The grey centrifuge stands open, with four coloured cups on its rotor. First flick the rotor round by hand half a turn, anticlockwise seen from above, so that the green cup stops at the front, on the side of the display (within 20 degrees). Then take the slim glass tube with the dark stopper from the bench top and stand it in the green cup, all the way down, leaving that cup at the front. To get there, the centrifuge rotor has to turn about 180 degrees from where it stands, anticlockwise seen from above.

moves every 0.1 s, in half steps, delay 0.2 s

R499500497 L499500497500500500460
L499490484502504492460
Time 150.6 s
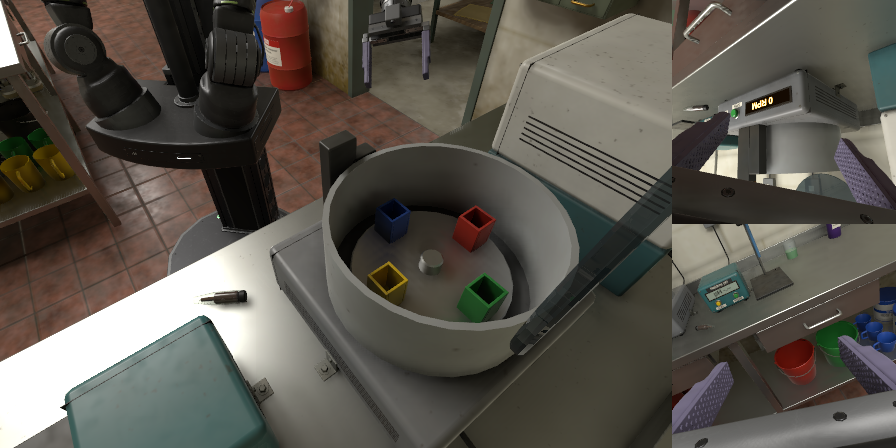C548 R315589401544540420411512457110e337516502 L529591432496552415595477481110e454531507

L498474463504508479460
L496460440505514467500
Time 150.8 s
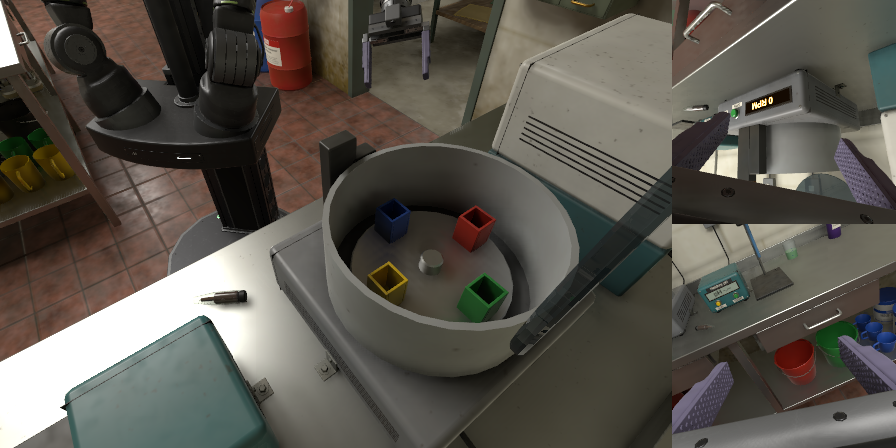C548 R315589401544539420411512457110e337516502 L530590430496553415595475480110e453530506

L494450421508518457460
L494446412509520451460
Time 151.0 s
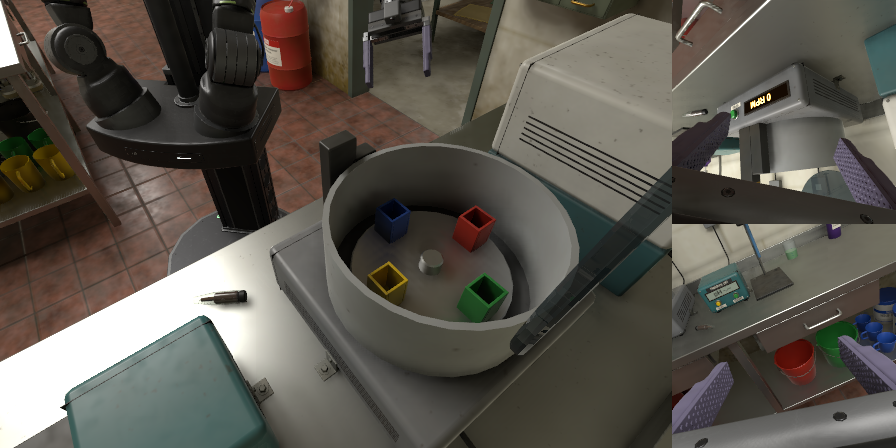C548 R315589401544540420411512457110e337516502 L529586424498555416590464474099e452529505

L495446411509522451460
L494446408511526450460
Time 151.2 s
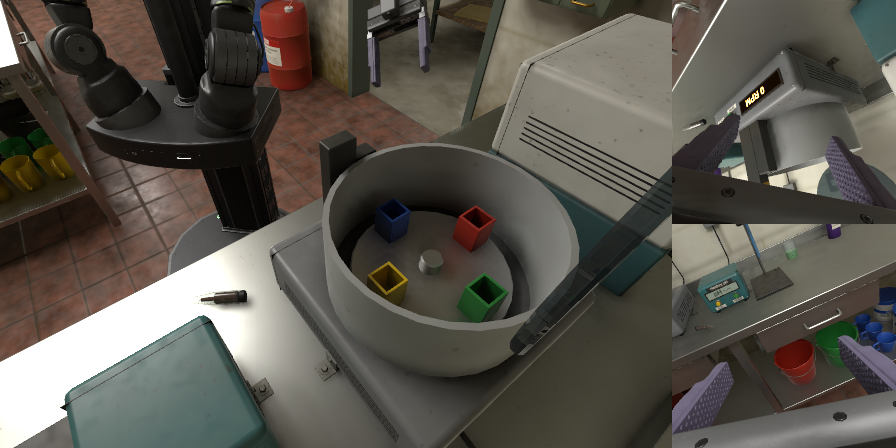C548 R315589401544540420411512457110e337516502 L529580415502558419579449466081e451527503

R500500500 L495448406511526450460e517484475
L495452406514526449460e519484471
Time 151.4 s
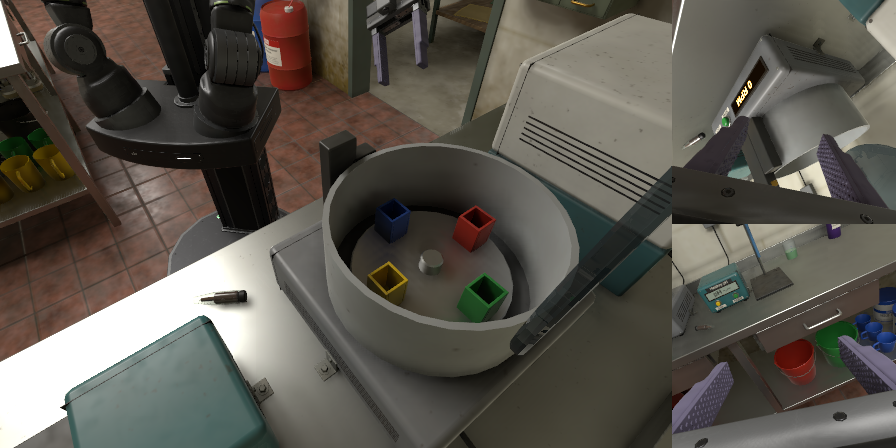C548 R315589401544540420411512457110e337516502 L528574405506561421565438456063e452525500

L495456406514528449460e521480461
L494460408516530450460
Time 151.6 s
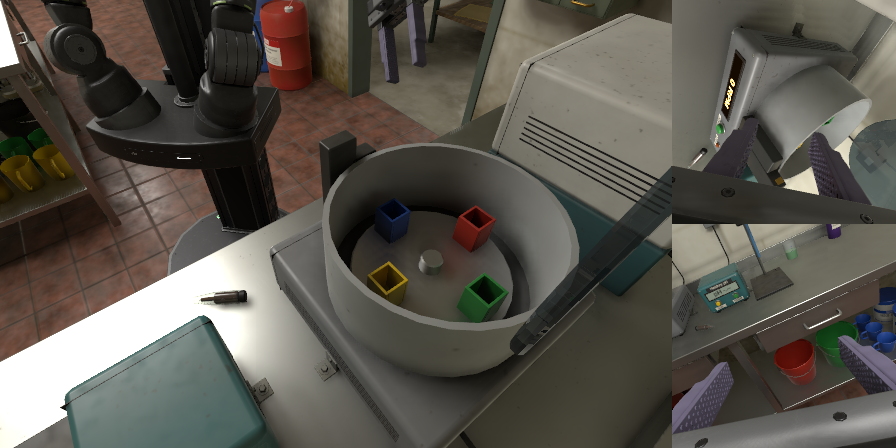C548 R315589401544539420411512457110e337516502 L528569395510564424547429446045e454523497

L493466410515530452464
L493472410517530453500
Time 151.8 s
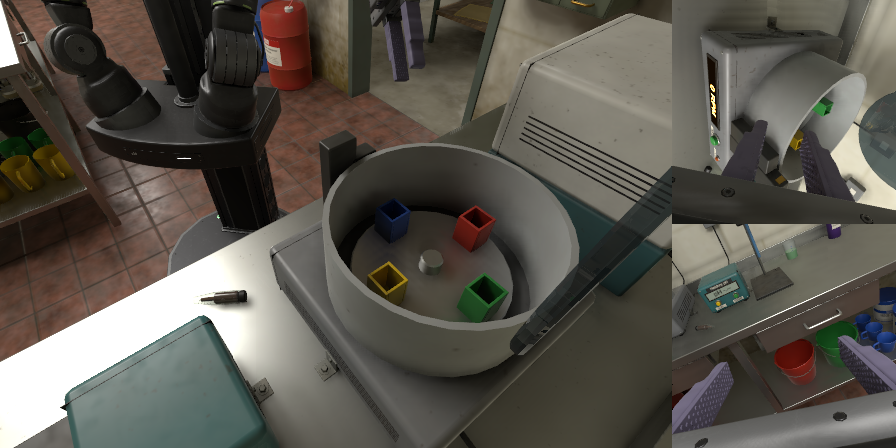C548 R315589401544539420411512457110e337516502 L527564384514567427526426437027e456520491

L493476411520532452500
L492484413520532452500
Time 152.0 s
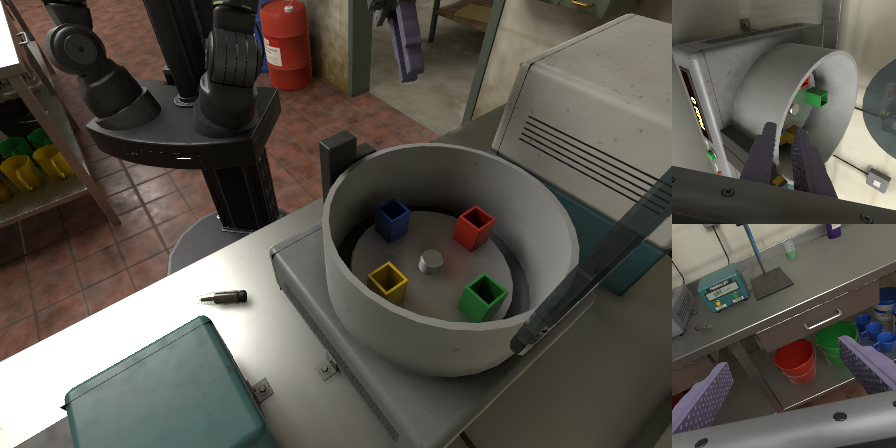C548 R315589401544539420411512457110e337516502 L527561374518569430504428431009e459518485

L492490413520532454500
L493498416521532457500
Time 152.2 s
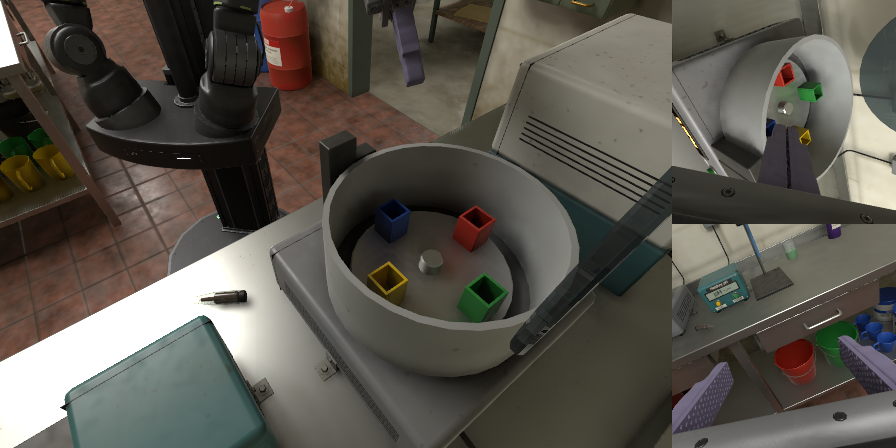C548 R315589401544540420411512457110e337516502 L526559365522571433482435426000e461515478

L492506418523534458500
L491514420524536456500
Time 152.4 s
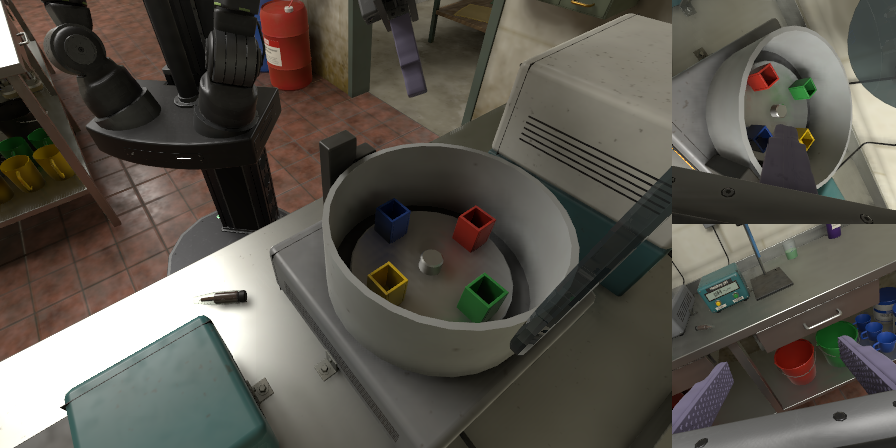C548 R315589401544540420411512457110e337516502 L525559355525573436463446424000e463514470

L492524422524536456500
L492532427524534461500
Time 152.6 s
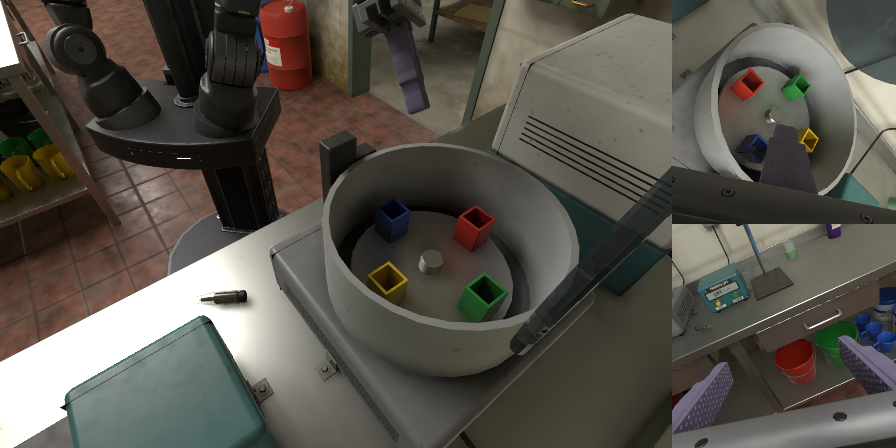C548 R315589401544540420411512457110e337516502 L524561346529574440445461426000e465513462

L491540433524532465500
L492538445521528470500
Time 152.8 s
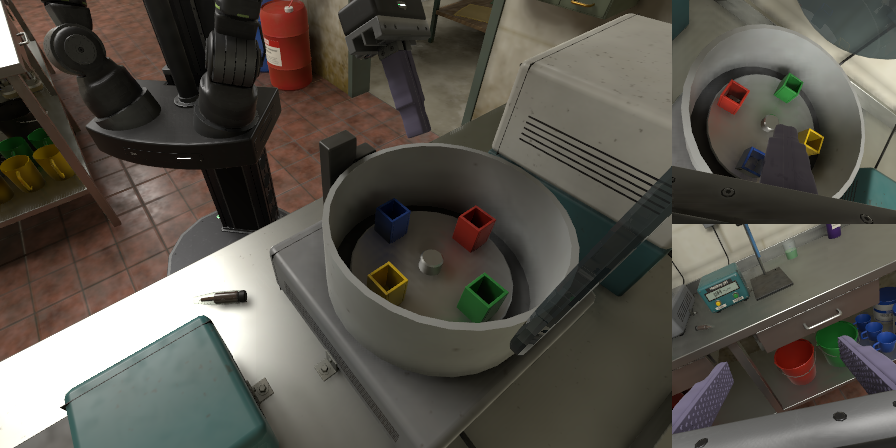C548 R315589401544540420411512457110e337516502 L524564338532575443430478432000e467514454

L494530463515520478500
L496516480508510488500
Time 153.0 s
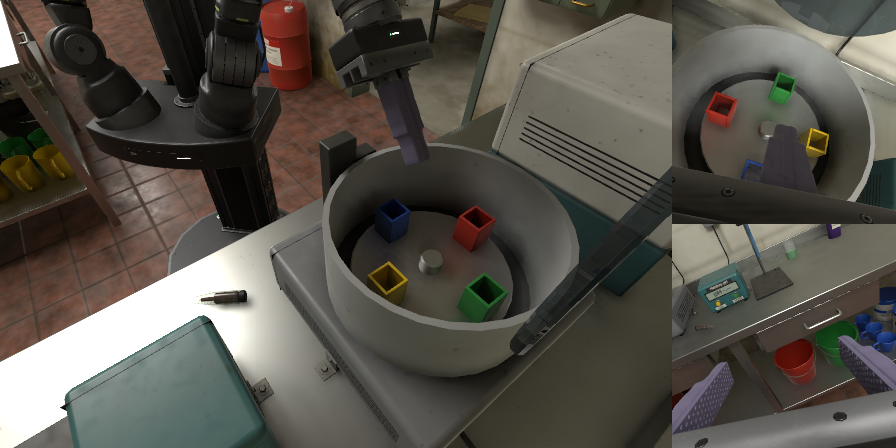C548 R315589401544540420411512457110e337516502 L523569331535577446421492439000e468514447

L498506495
hold
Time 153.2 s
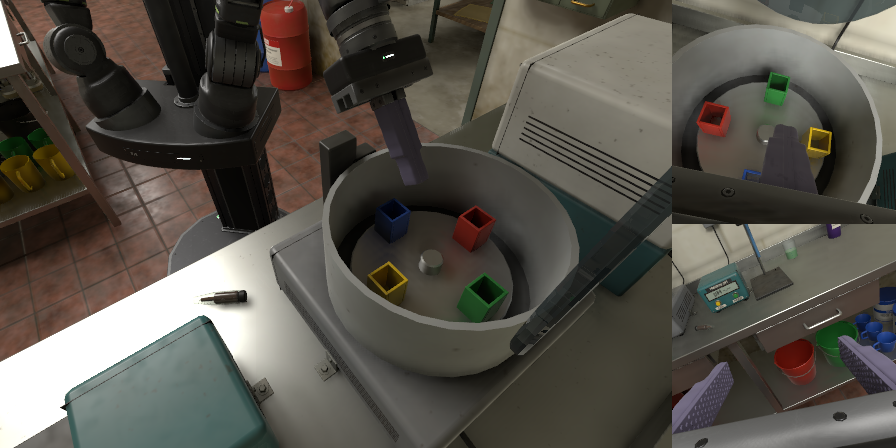C548 R315589401544540420411512457110e337516502 L522571329536577447418498442000e468515444

hold
hold
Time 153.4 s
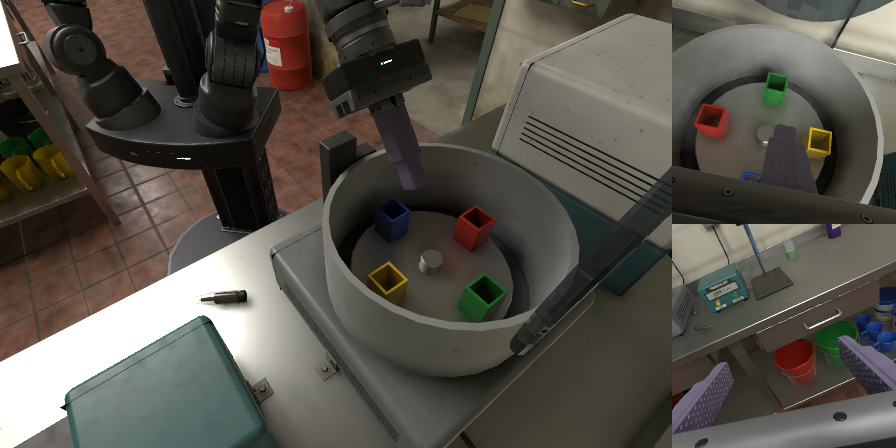C548 R315589401544540420411512457110e337516502 L522571329536577447418499442000e468515444

hold
L499498502
hold
L499498502
hold
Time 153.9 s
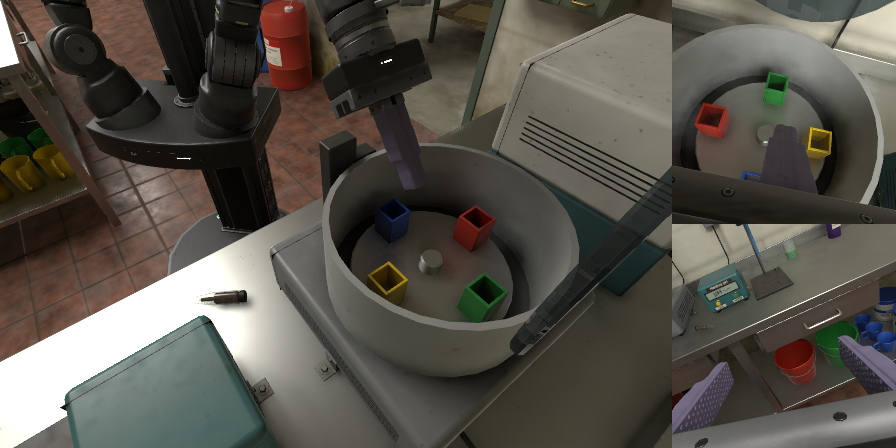C548 R315589401544540420411512457110e337516502 L522571329536577447419498442000e468515444

L499498502
hold
L502502496
L510512480
L517526461
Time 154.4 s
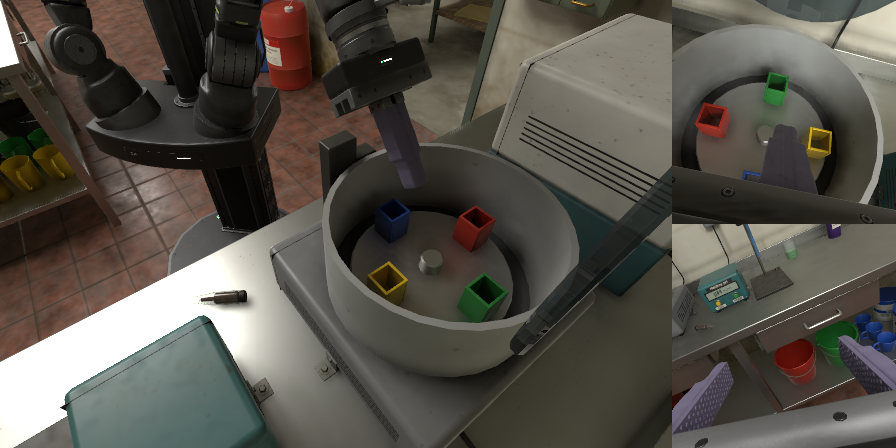C548 R315589401544540420411512457110e337516502 L522571329536577447419498442000e468515444

L524540443503498499500
L529544432
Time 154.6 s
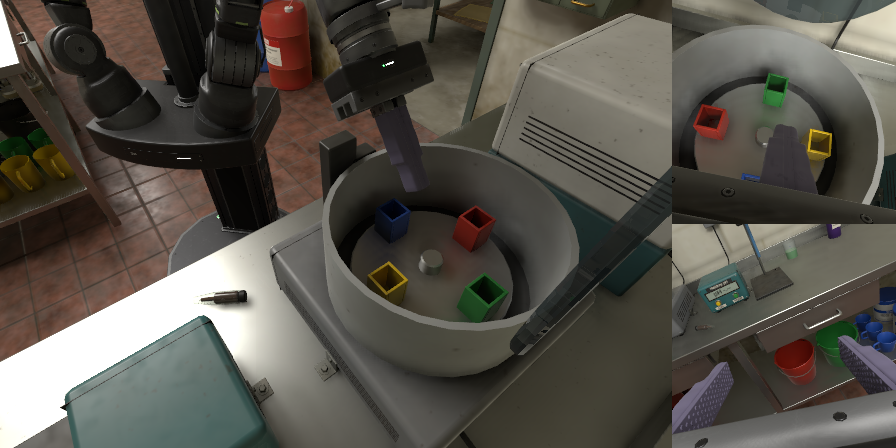C548 R315589401544540420411512457110e337516502 L524573326536577447419498442000e469516439

L531542428
L532538431500498500500
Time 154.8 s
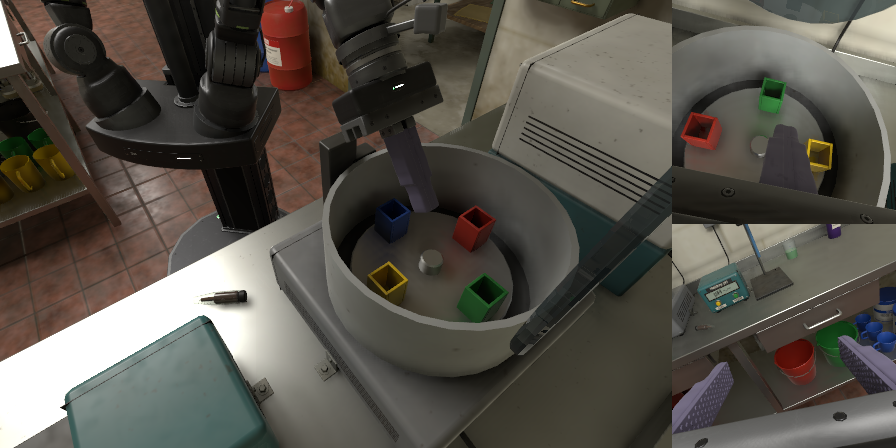C548 R315589401544540420411512457110e337516502 L527578319537578449419499441000e471520430

L528534440
L522534451501498498500
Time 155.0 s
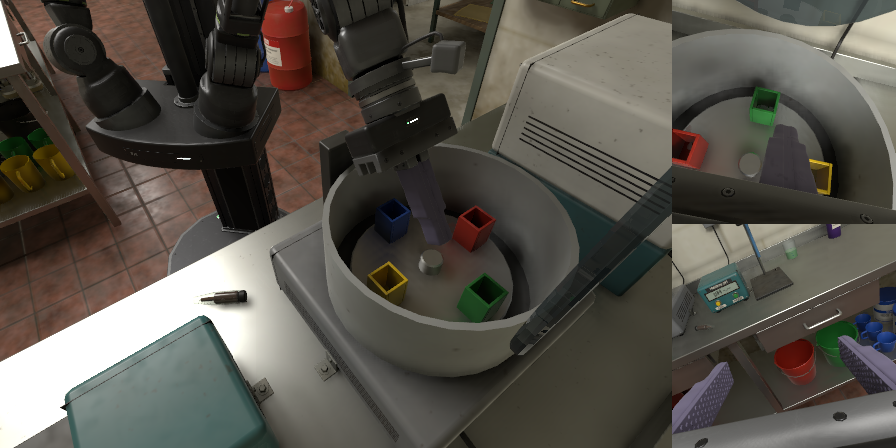C548 R315589401544540420411512457110e337516502 L530583311537578449419499441000e472524421

L515538470
L508540484
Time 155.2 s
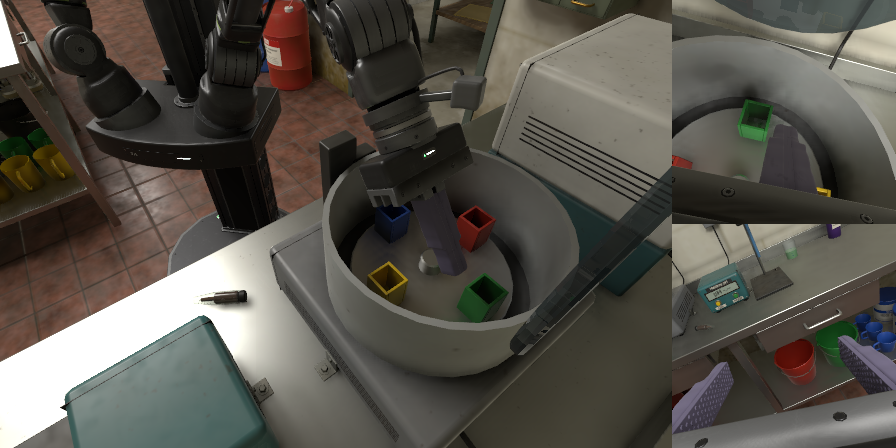C548 R315589401544540420411512457110e337516502 L533587305537578450420500440000e474529414

L503534495
L502528501
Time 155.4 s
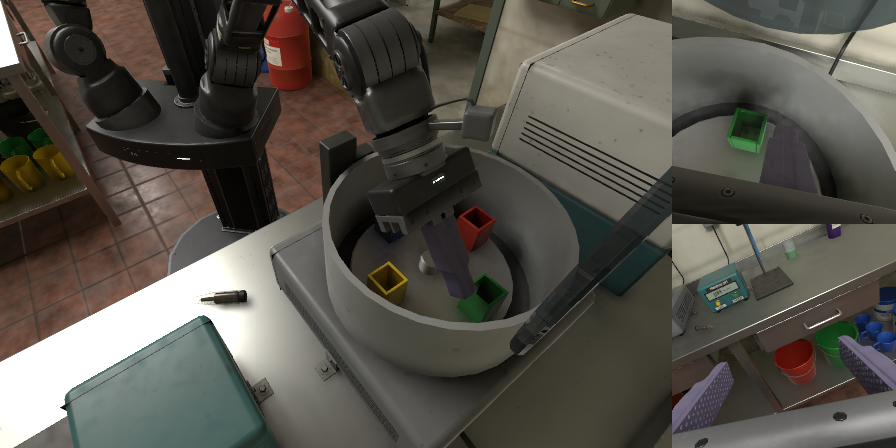C548 R315589401544540420411512457110e337516502 L535592302537578450420500440000e474531412

L511516505502500501500
L521504508
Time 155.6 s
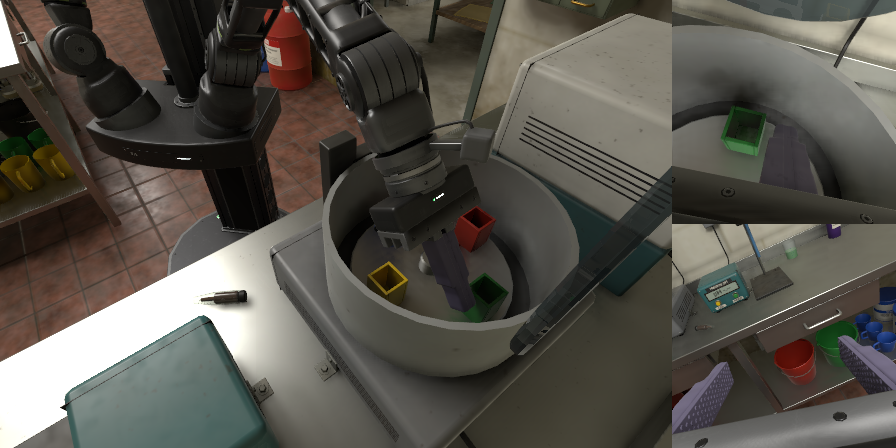C548 R315589401544540420411512457110e337516502 L535595301538578450420500440000e474532411

L530498511503500504500
L535496515504500504500
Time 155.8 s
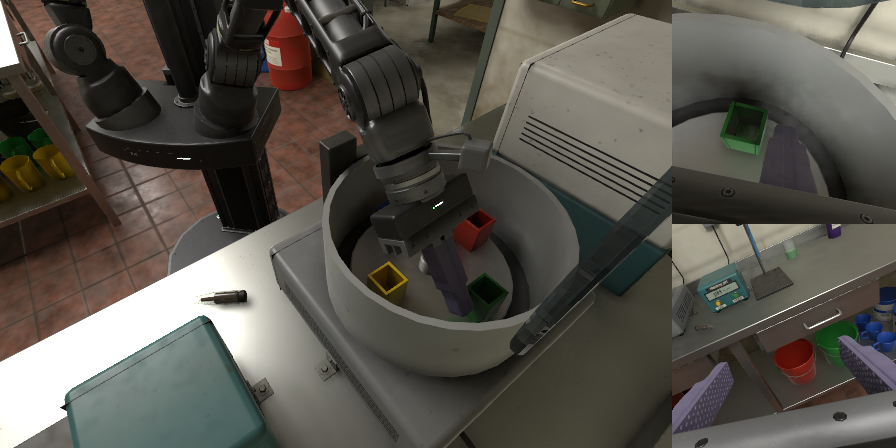C548 R315589401544540420411512457110e337516502 L537597302537579451420501440000e475533411

L542496523504500504500
L544498528504500504500
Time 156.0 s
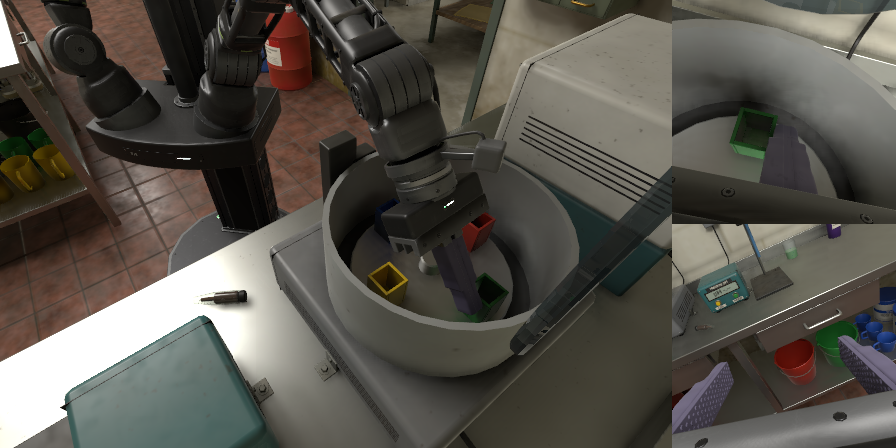C548 R315589401544540420411512457110e337516502 L540597303536580452420500440000e477535410

L540498536507500504500
L535500542507500504500
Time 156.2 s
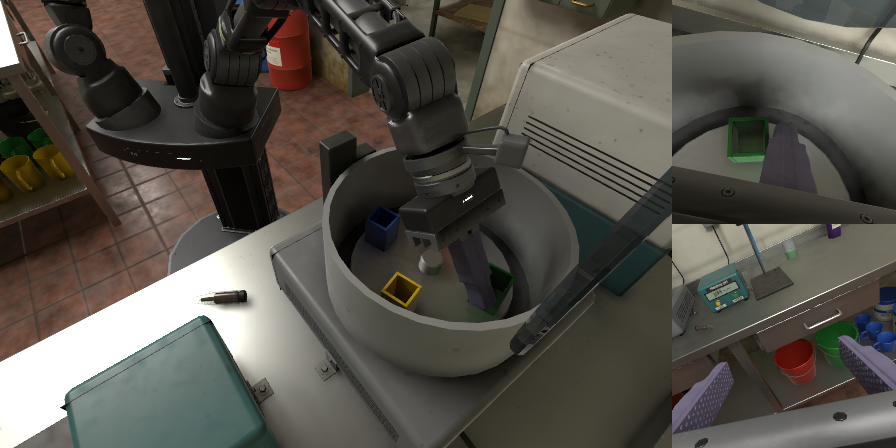C548 R315589401544540420411512457110e337516502 L545597305535581453420500440000e480537410

L530498548506500505500
L524498554506500505500
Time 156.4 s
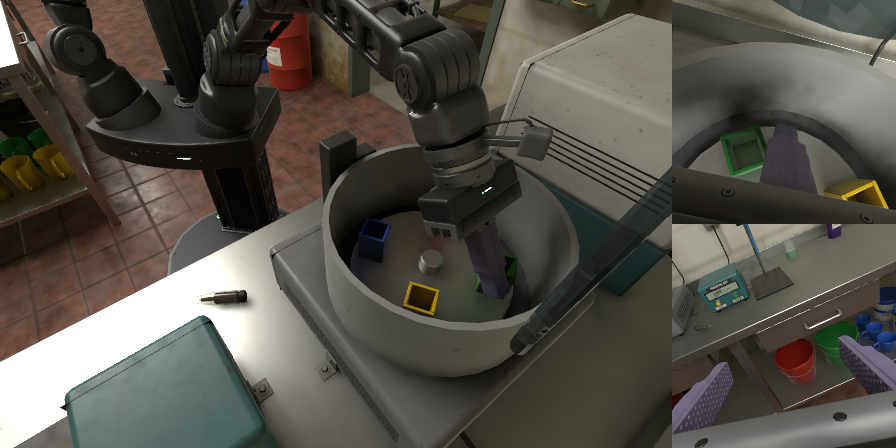C548 R315589401544540420411512457110e337516502 L549597309533583456420500440000e482537411

L515498559506500505500
L507498562506500505500
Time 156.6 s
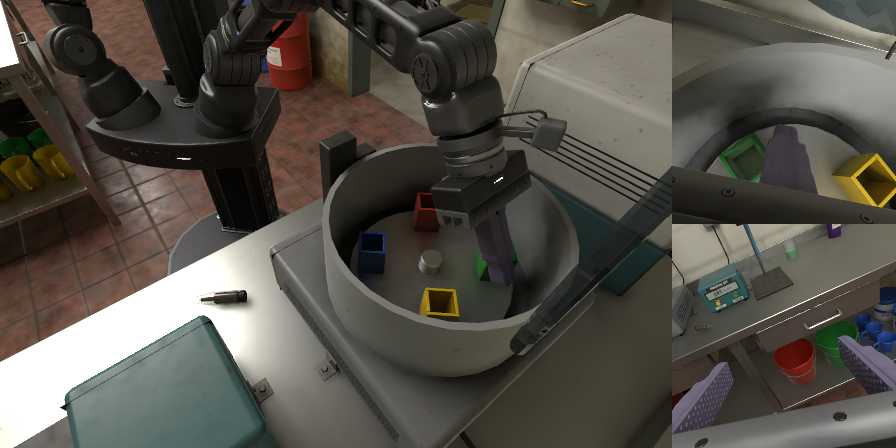C548 R315589401544540420411512457110e337516502 L553597315532585458420500440000e483536414

L498498562508498506500
L489498559508498506500
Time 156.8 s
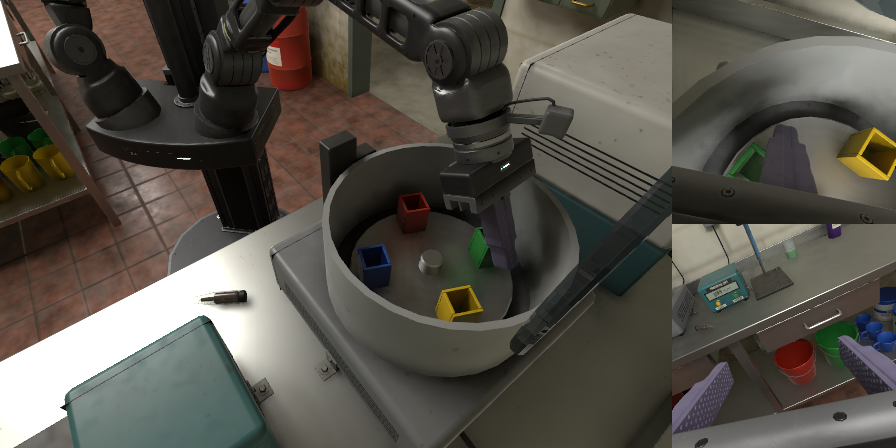C548 R315589401544540420411512457110e337516502 L554597321530587460420500440000e483534417

L481500556508500506500
L479500552508500506500
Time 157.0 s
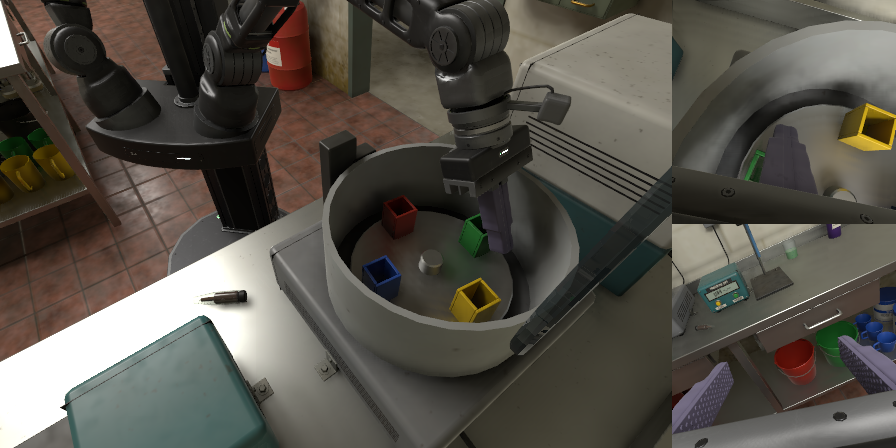C548 R315589401544540420411512457110e337516502 L554597328528588462420500440000e482531421

L476498544508500506500
L470498539507500504500
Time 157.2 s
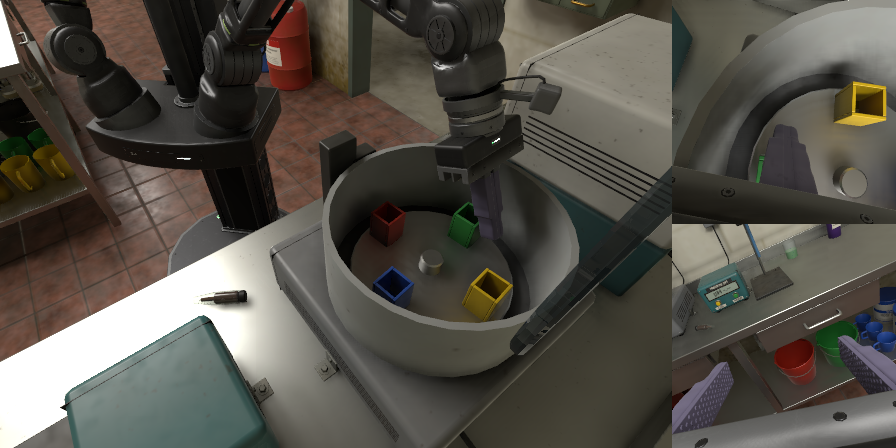C548 R315589401544540420411512457110e337516502 L552597334526590465420500440000e481528424

L466500532507500504500
L465500530506500505500
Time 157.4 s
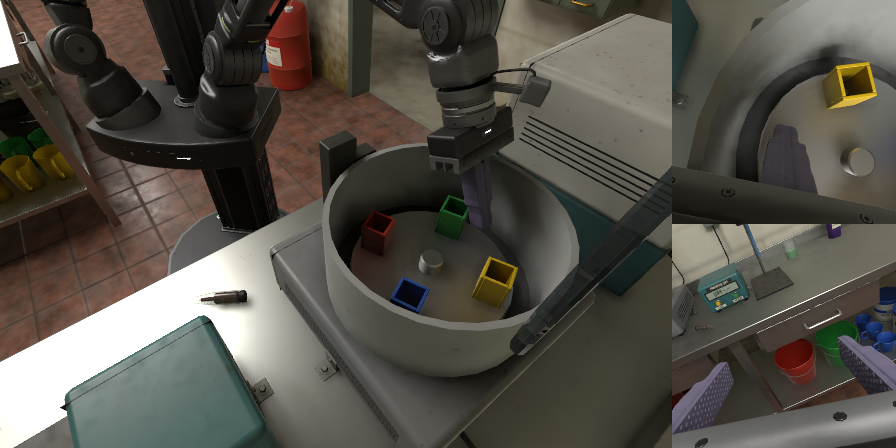C548 R315589401544540420411512457110e337516502 L549597338525591467420500440000e479526427

L465500525506500505500
L463498520506500505500
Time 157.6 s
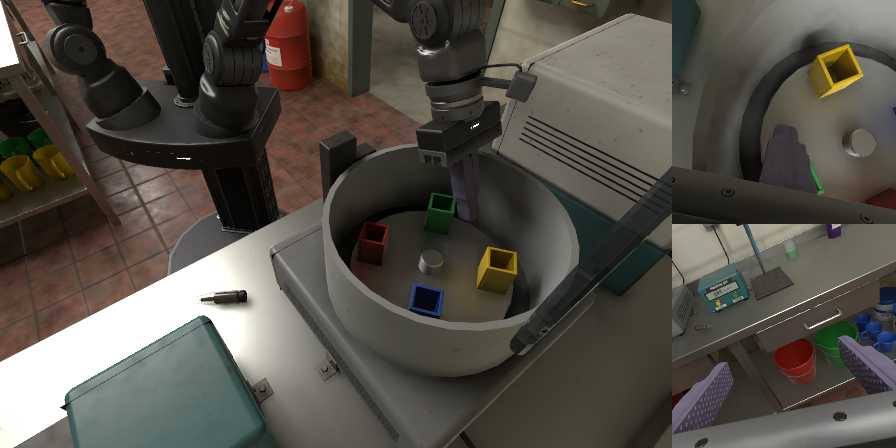C548 R315589401544540420411512457110e337516502 L545597341523592469420500440000e478524429

L464498514506500505500
L466498510506500505500
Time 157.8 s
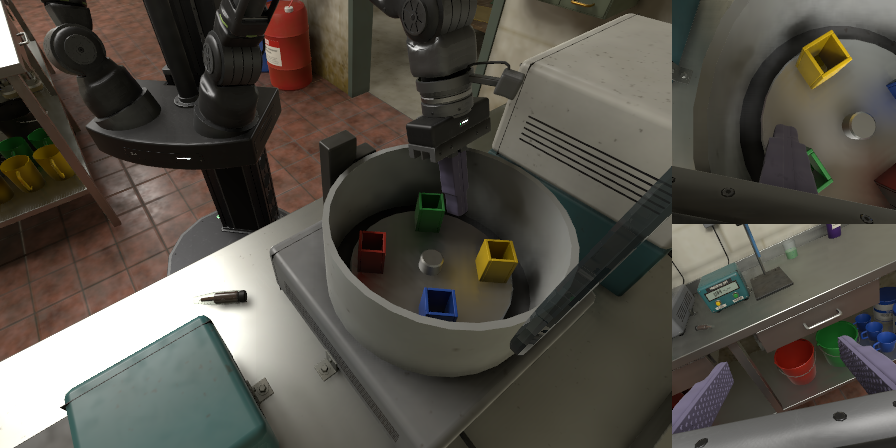C548 R315589401544540420411512457110e337516502 L542598344522593471420500440000e477522431

L467500508505500503500
L468500506505500503500
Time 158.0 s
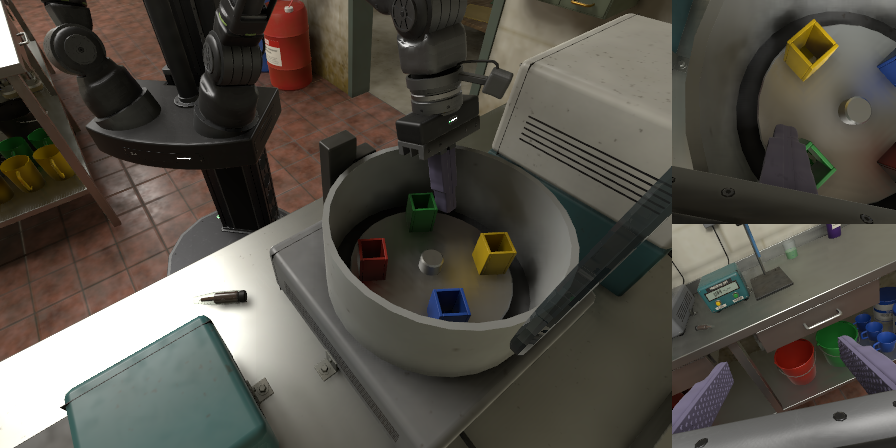C548 R315589401544540420411512457110e337516502 L538598345520594474420500439000e476522432

L470498503504500504500
L473498500
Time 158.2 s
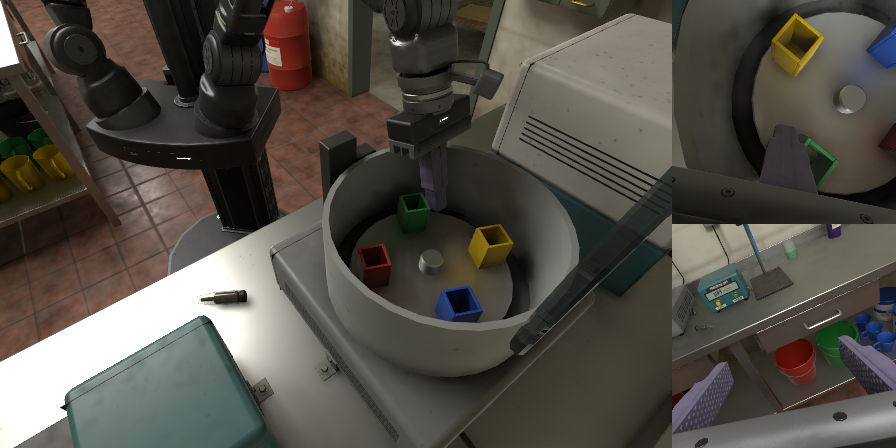C548 R315589401544540420411512457110e337516502 L534598346519595475420500439000e475521433

L479500498504500502500
L480500499504500502500
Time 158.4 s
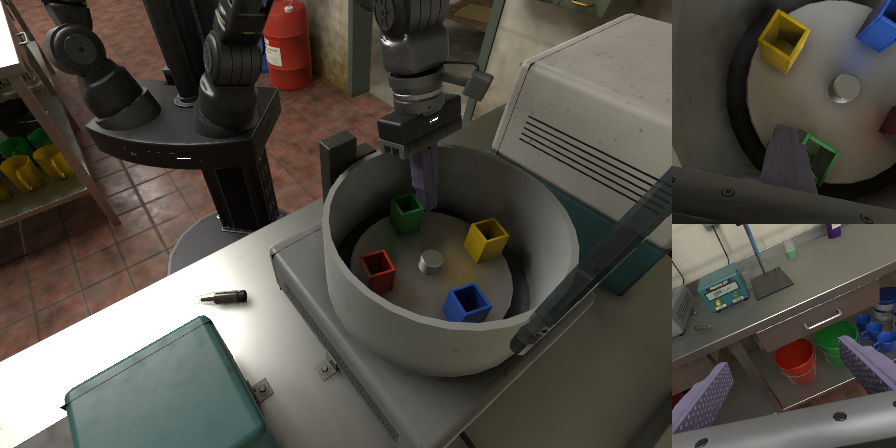C548 R315589401544540420411512457110e337516502 L531598346517596477420500439000e475520433

L483500498
L486498497501500503500
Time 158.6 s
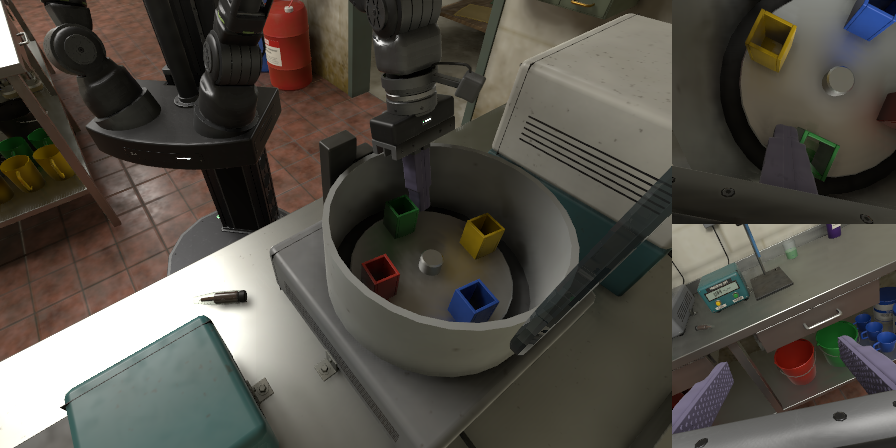C548 R315589401544540420411512457110e337516502 L529598346517596478420500439000e474520433

L489498499
L492498498502500501500
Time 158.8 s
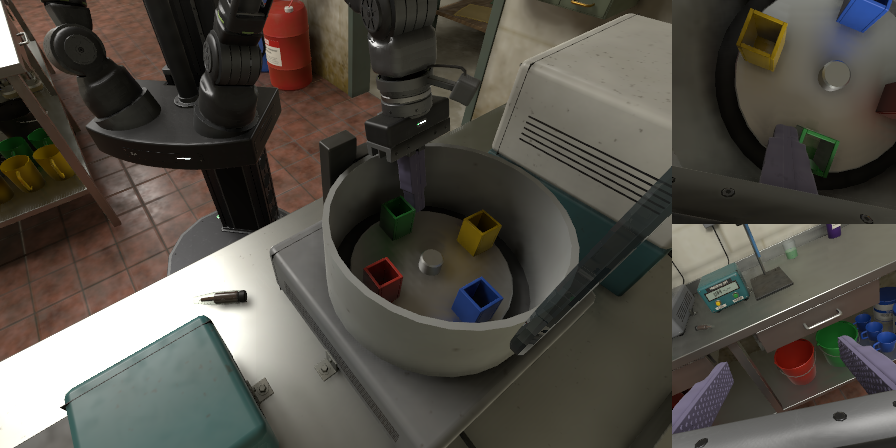C548 R315589401544540420411512457110e337516502 L527598346516596478420500439000e474520433

L496498500
hold
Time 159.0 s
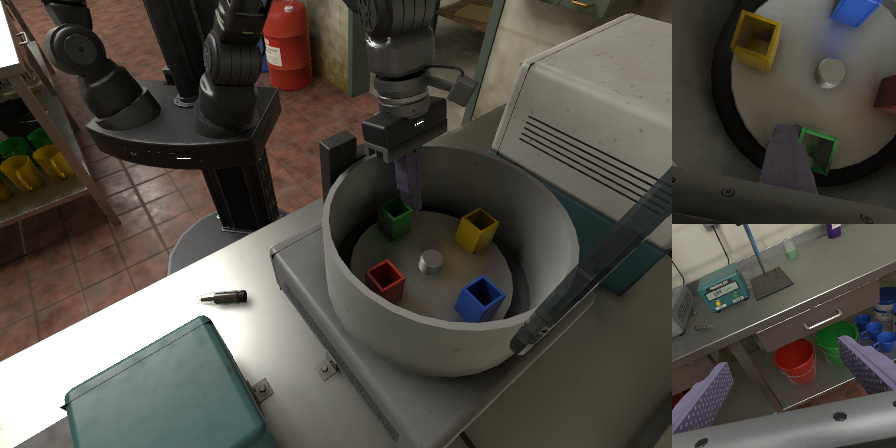C548 R315589401544540420411512457110e337516502 L526598345516596479420500439000e474520432

hold
L501496503
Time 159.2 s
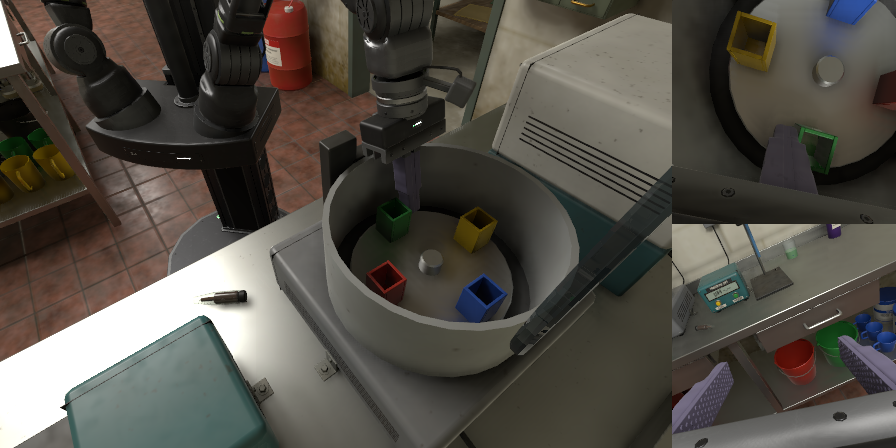C548 R315589401544540420411512457110e337516502 L526598345516597480420500439000e474520432

L505488503
L510476503498500499500
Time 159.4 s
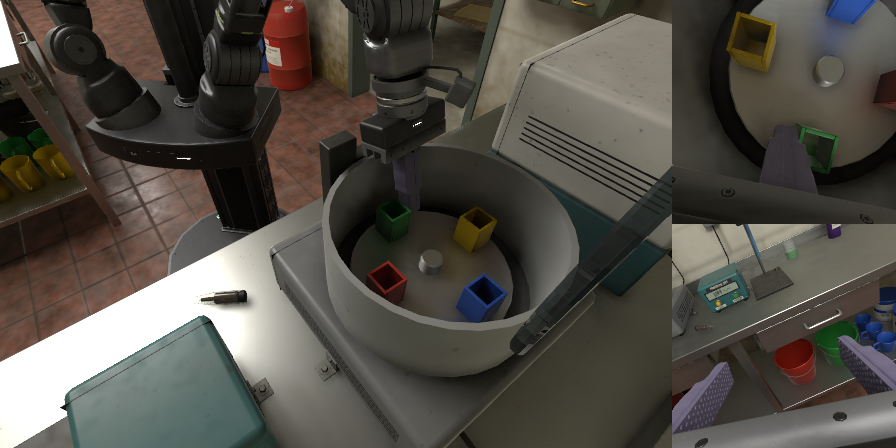C548 R315589401544540420411512457110e337516502 L526598345516597479420500439000e474520432

L505470503497500496500
L501468503497502496500
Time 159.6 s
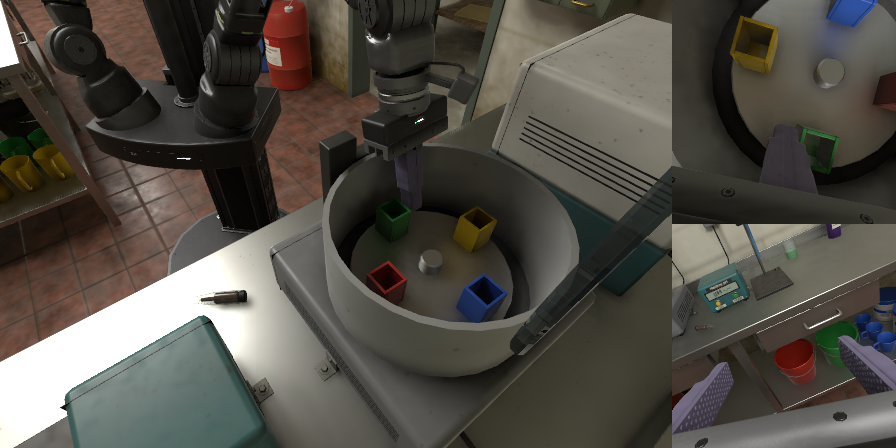C548 R315589401544540420411512457110e337516502 L527595345516596479420500439000e474520432

L496468500497504496500
L492466498498506495500
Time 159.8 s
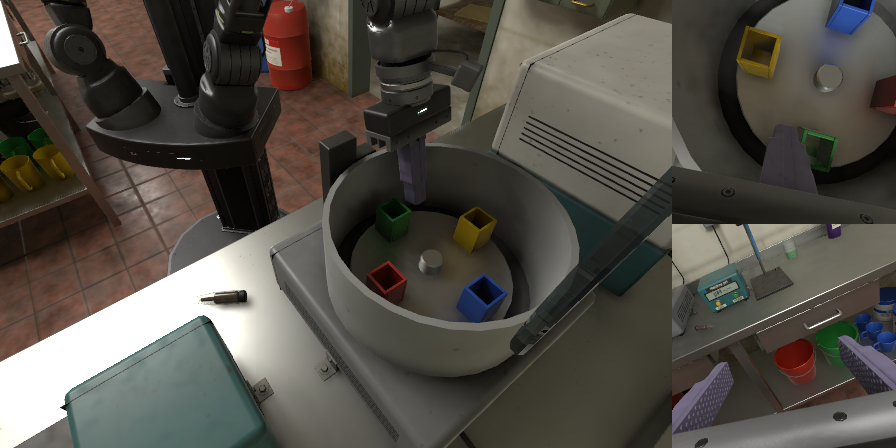C548 R315589401544540420411512457110e337516502 L527592346517596478420500440000e474520434

L485462495500512491500
L475458492499518488500
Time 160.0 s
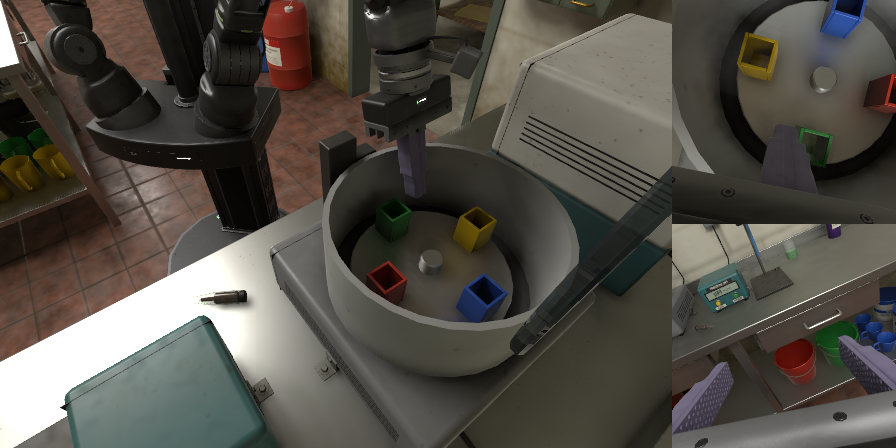C548 R315589401544540420411512457110e337516502 L527588345518595477419501442000e473519435

L463456488500524487500
L453454486504528484540
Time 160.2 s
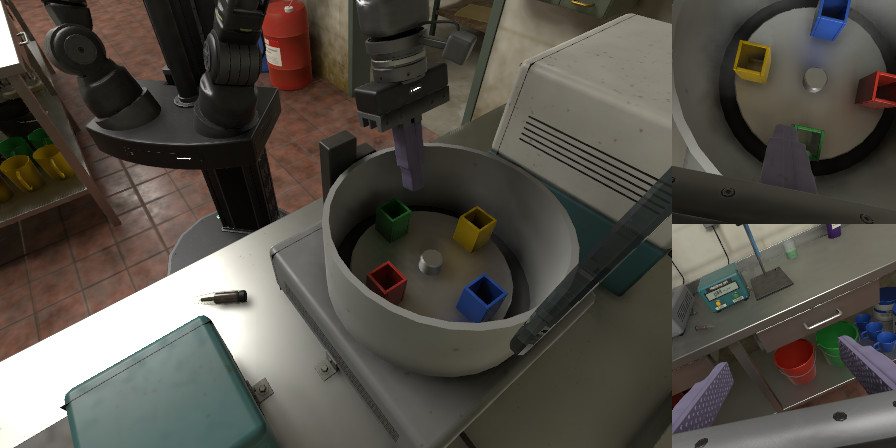C548 R315589401544540420411512457110e337516502 L524584344521595475415505447000e472518437

L450460484504532482540
L450470484504532482540
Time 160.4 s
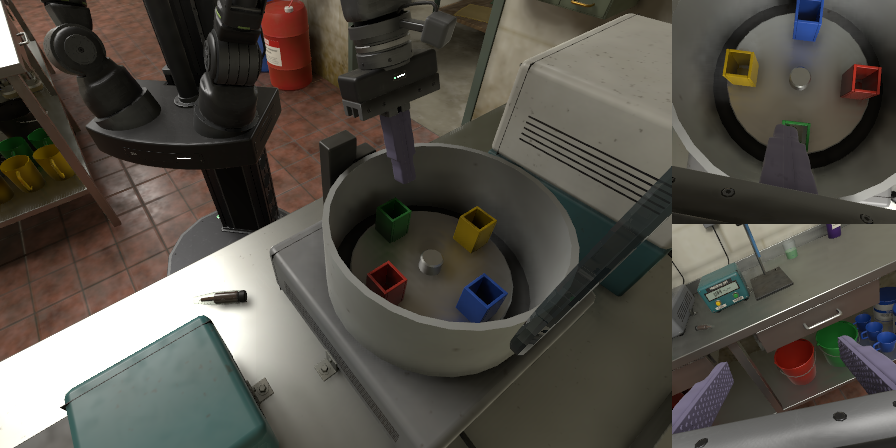C548 R315589401544540420411512457110e337516502 L519579343524593474411511457000e470517438

L451478487506530483540
L453482488508530484540
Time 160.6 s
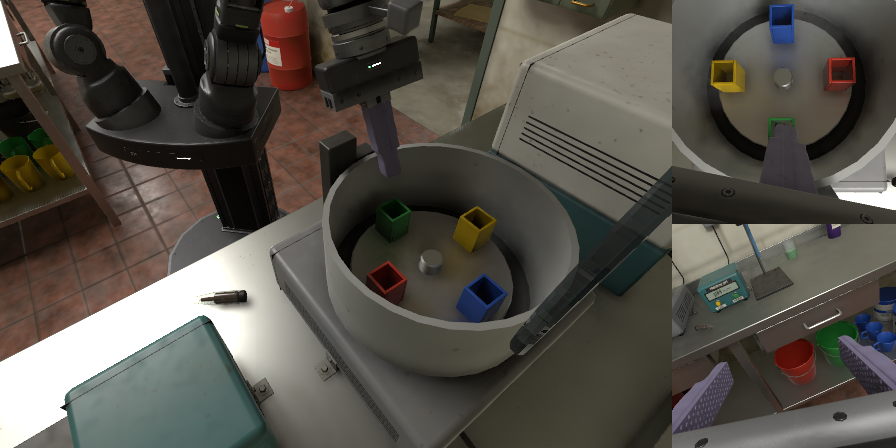C548 R315589401544540420411512457110e337516502 L514576341527592472407518468000e469516440

L453488488509530482540
L450494489507530481533
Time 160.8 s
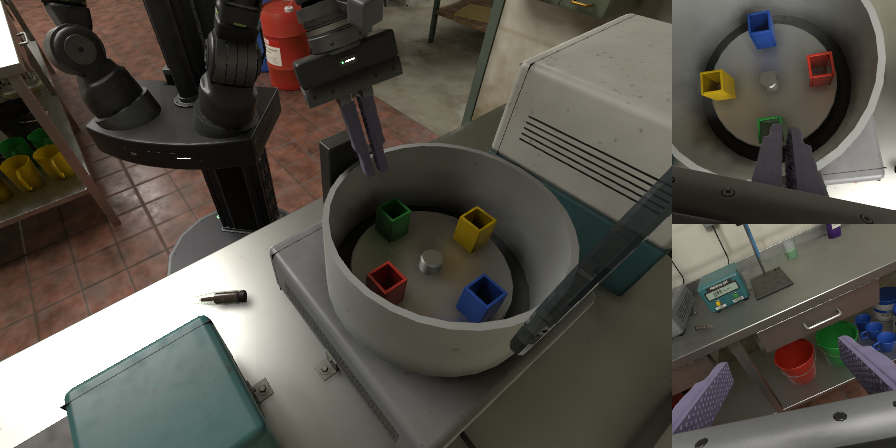C548 R315589401544540420411512457110e337516502 L509574339530591472405525480016e468515440

L447500489508532479500
L443504489511534479500
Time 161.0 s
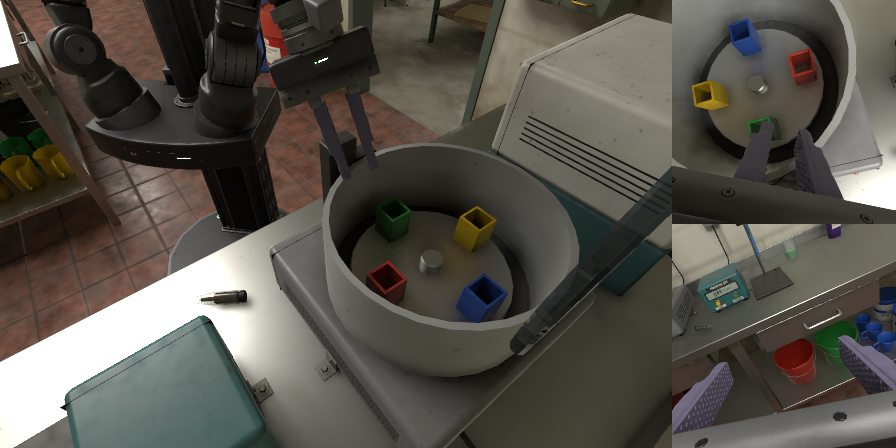C548 R315589401544540420411512457110e337516502 L503573338533590471406532492034e467515441

L437514491512536475500
L431524490515538470500
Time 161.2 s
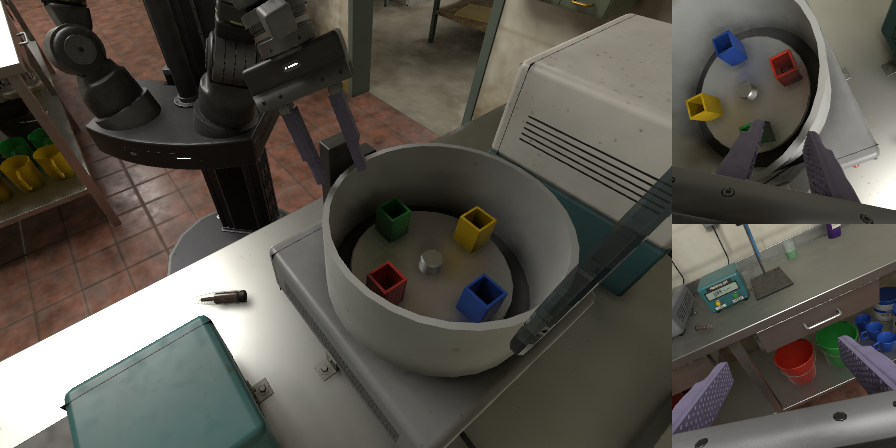C548 R315589401544540420411512457110e337516502 L497573337537588470408540505049e466515442

L426532492518538469500
L425538494520538468500
